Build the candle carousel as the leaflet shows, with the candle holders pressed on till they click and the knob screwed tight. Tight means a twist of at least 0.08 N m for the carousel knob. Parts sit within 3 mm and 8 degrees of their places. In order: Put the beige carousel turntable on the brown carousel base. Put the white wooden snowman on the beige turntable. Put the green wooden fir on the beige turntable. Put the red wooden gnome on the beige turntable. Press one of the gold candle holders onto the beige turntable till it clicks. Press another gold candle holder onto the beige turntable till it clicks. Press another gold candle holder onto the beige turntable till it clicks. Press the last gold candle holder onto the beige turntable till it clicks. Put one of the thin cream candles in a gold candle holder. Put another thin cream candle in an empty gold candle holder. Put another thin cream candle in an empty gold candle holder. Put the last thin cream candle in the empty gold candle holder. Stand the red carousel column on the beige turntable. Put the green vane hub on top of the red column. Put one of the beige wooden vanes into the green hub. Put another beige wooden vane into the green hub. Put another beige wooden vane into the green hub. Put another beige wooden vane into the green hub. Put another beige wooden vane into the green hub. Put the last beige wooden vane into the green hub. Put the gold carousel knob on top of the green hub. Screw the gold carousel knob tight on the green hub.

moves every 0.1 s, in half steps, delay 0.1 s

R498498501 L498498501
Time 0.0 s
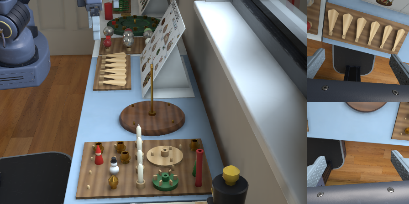C526 R457614592500600500523500403110e383535606 L464620702500600500522500403110e396539735

B501496499
B502487495
L497500499 B503474489
B505461484
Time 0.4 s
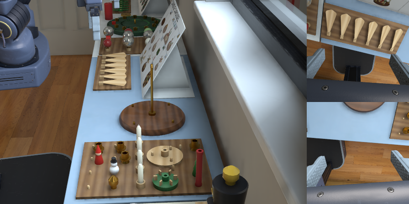C526 R458614586500600500521500402110e384535601 L466620697500600500521500402110e399539730

B506449479
B507441476
B508436474
B508436474
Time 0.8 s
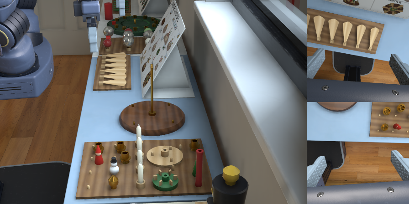C526 R459614557500600500515500401110e386535577 L474620667500600500514500401110e409539705

R497498502 B507437474
B507442476
B506449479
B505458483
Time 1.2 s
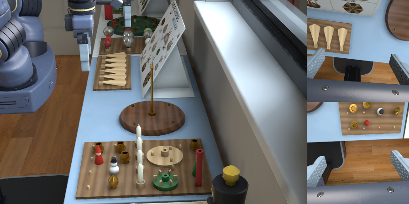C526 R458614526500600500508500400110e387535552 L481620635500600500508500400110e419539678

B504470488
B503485494
hold
hold
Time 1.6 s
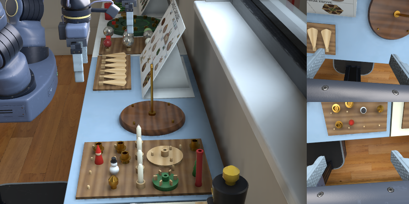C526 R458614517500600500505500400110e387535543 L483620625500600500505500400110e422539669

hold
hold
hold
hold
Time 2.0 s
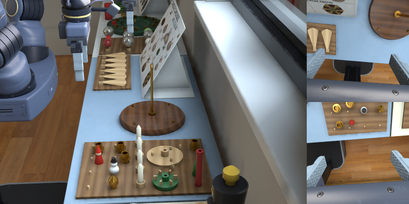C526 R458614517500600500506500400110e387535543 L483620625500600500505500400110e422539669

hold
R512512507500508496460 L494510516500500500460
R529530512500518488460 L489524531500500500460
R551554520500528481460 L482544554500500500460
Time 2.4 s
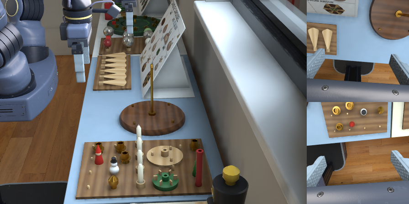C526 R461617518503600500500500400110e388535543 L482622628500600500505500400110e421539670

R568572525498538475500 L474558571
R582586528493548471460 L469572586500500500460
R586590528491552468460 L468576591499500498460
R587590525490550469460 L468576591499500498460
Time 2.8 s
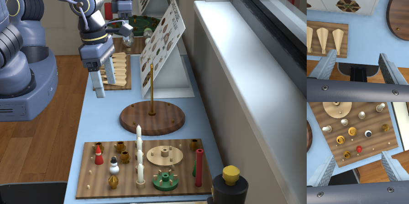C526 R477634522521598492468499405070e399537540 L477637644500600500505500400070e419538678

R585588522488548470462e600518505 L469574589500500500460
R579582521486546474500e615518536 L473568581
R574574519484544475500e625522565 L475560573
R572576516483544477500e637532596 L476554567
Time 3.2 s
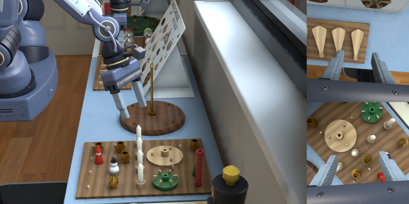C526 R494652526532591474438500421059e422541545 L471651661500600500505500400032e419539684

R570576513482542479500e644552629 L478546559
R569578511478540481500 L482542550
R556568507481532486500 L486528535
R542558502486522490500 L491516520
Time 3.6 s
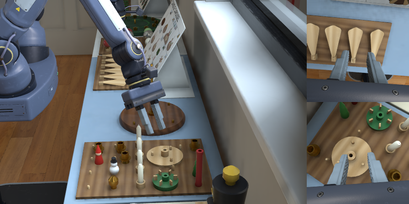C526 R507668529533583454419499441032e448554571 L468660671500600500505500400030e421540688

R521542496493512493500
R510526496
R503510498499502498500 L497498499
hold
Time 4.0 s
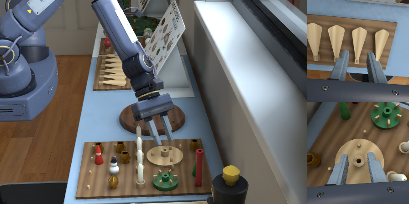C526 R510675528533580450416500446032e455561578 L468661672500600500505500400030e421540688

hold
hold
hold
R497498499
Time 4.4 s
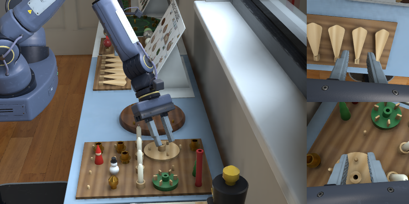C526 R511675528532580450416500446032e455562578 L468661672500600500505500400030e421540688

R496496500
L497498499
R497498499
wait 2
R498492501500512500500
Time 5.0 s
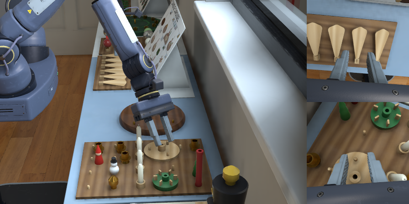C526 R510675528532580450416500446032e455561578 L467661672500600500505500400030e421540688

R496486505499528498500
R491480513499546498500
R489480524500556500500
R489490531501556502500
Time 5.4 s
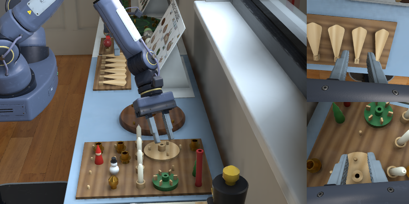C526 R509672530520579443406500467032e455561576 L467661672500600500505500400030e421540688

R489506531501546502500
R491518520500528500500
R495520508500512500500
R498514501
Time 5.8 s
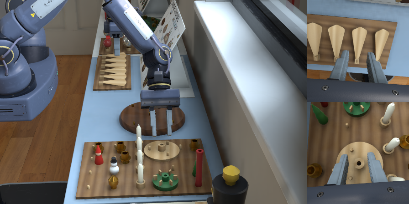C526 R508674535503580440400500494032e458566578 L467661672500600500505500400030e421540688

hold
hold
hold
R497516499
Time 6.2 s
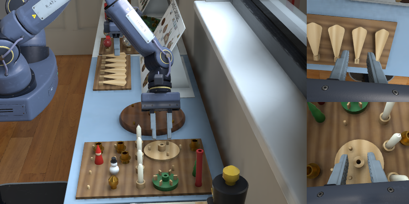C526 R508675535503580440400500495032e458566578 L467661672500600500505500400030e421540688

R497532499
R497536499
R500528500e513522499
R498516501
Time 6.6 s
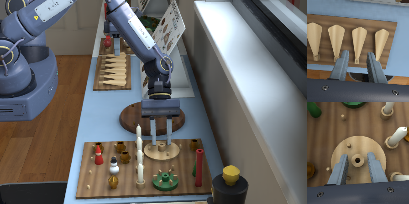C526 R508682535503580440400500495032e461571579 L467661672500600500505500400030e421540688

hold
hold
R499498498499500498483
R499498498
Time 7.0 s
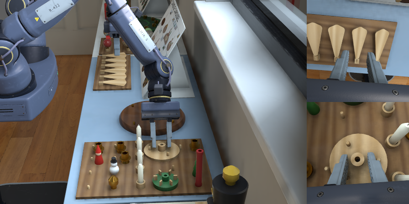C526 R508682535503580440400500495032e462571579 L467660672500600500505500400030e421540688

hold
hold
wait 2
R498496501500500500494
R498484501
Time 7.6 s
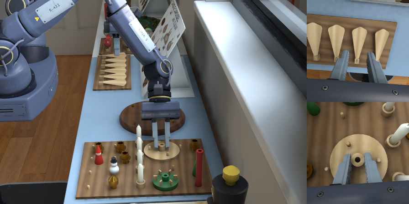C526 R508682535503580440400500495021e461571579 L467661672500600500505500400030e421540688

R498470501
R497466499
R499472498
R499484498
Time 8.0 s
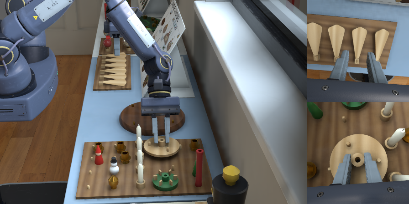C526 R508677535503580440400500495021e459567579 L467660672500600500505500400030e421540688

hold
R498498501
hold
hold
hold
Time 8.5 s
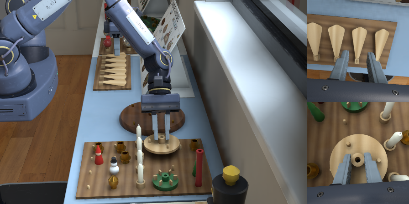C526 R508676535503580440400500495021e459567579 L467661672500600500505500400030e421540688

R498478501
R497452507
R497418514
R495394522
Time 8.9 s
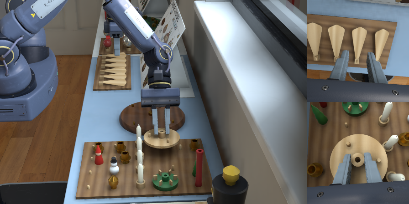C526 R508668536503580440400500495021e455561578 L467661672500600500505500400030e421540688

R495378537500498500500
R493380552e441442493
R493388571500496500500
R491402586500496500500
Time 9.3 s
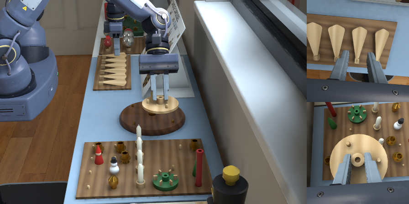C526 R507643547505580440400500493021e442548577 L467660672500600500505500400030e421540688

R488420607500494500500
R482438618498494501500
R482454625498494501500
R480468622500494500500
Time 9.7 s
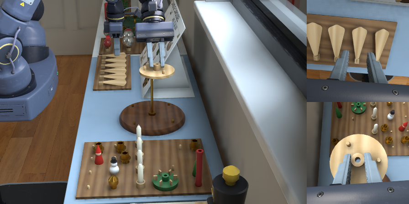C526 R504629571507580440401500488021e434544584 L467661672500600500505500400030e421540688

R482494602
R484516579
R488528545
R492526521
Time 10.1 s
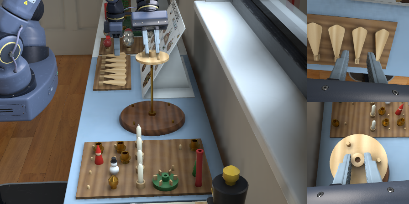C526 R501631588508580440401500487021e434546593 L467661672500600500505500400030e421540688

R498516504
hold
R499500498
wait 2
R497500499500498500500
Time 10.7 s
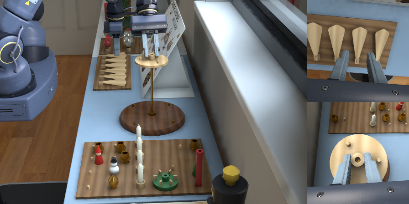C526 R501633589508580440401500487021e435547594 L467661672500600500505500400030e421540688

R497504499
R497510499
R497520499
R497534499
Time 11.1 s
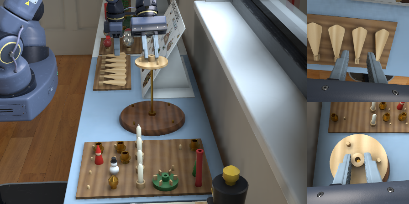C526 R501635589509580440401500486021e435548594 L467661672500600500505500400030e421540688

R497552499
R498572501
R498588501
R498596501
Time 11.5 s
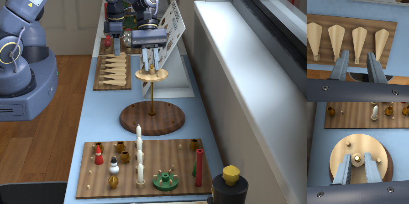C526 R501650589508580440401500486021e440553599 L467661672500600500505500400030e421540688

R497596499e540548522
R497590499
R497580499
R498562501
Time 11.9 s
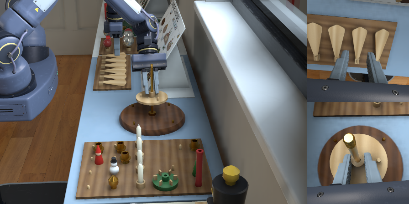C526 R501669589508580440401500486021e448563604 L467661672500600500505500400030e421540688

R498544501
R498530501
R498520501
R498510501
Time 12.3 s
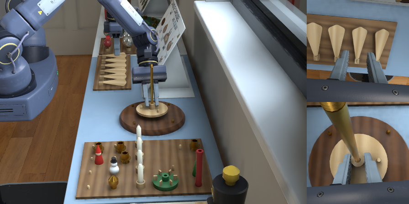C526 R501677589509580440401500486021e450568606 L467661672500600500505500400030e421540688

hold
hold
hold
R497498499500500500515
R497498499500500500506
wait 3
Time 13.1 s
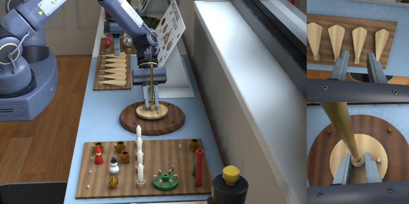C526 R501677589509580440401500486026e451568607 L467661672500600500505500400030e421540688

hold
hold
hold
R499490506
R495474515
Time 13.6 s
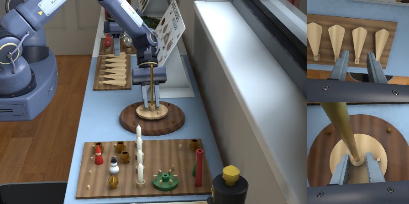C526 R501677589509580440401500486027e450568607 L467661672500600500505500400030e421540688

R490450530
R483428544503500501500
R471414547503500501511
R454412536506500501500
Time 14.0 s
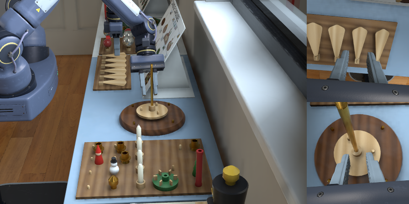C526 R498664597509581441401500486027e444560606 L467661672500600500505500400030e421540688

R438434506508500502500e452436462
R423464473511500502500
R421490439511500502500
R424506411513500501500
